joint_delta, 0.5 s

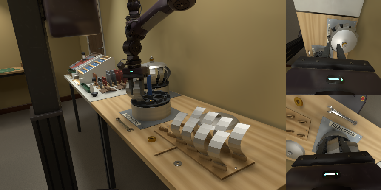R joints 77 16 -115 114 -68 -24 156, 287 -31 912, 3 0 -100, -50 86 -1, 44. L joints 130 53 -138 96 -74 21 36, 496 358 1132, 0 0 -100, 100 0 0, 22. Torso joints 868. Base. Camera -114 -897 1183, 42 86 -29, 88 -46 -8

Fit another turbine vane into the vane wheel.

R509504509513488509509498 B500500500
